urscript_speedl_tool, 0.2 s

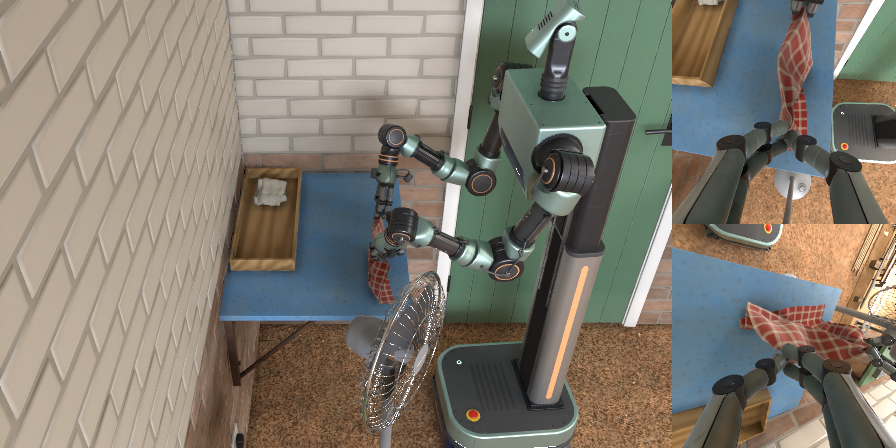R 125 1331 1709, -15 87 -47, 23 -43 -87, 0, tips 0 -6 146, 12 6 148, -12 6 147. L 122 1331 1514, -17 86 48, 99 14 9, 0, tips 0 10 145, 12 -4 146, -12 -3 147. Base. Camera 2322, 0 63 78, 100 1 0

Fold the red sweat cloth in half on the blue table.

speedl(in_tool([0.046, 0.065, -0.127, -0.24, -0.29, 0.23]), a=5) # right
rq_move(255) # right
set_thumb([0.000, 0.000, 0.000]) # right
set_index([0.000, 0.000, 0.000]) # right
set_middle([0.000, 0.000, 0.000]) # right
speedl(in_tool([0.072, 0.059, -0.118, 0.33, 0.24, 0.18]), a=5) # left
rq_move(254) # left
set_thumb([0.000, 0.000, 0.000]) # left
set_index([0.000, 0.000, 0.000]) # left
set_middle([0.000, 0.000, 0.000]) # left
set_base([0.000, 0.000, 0.00])
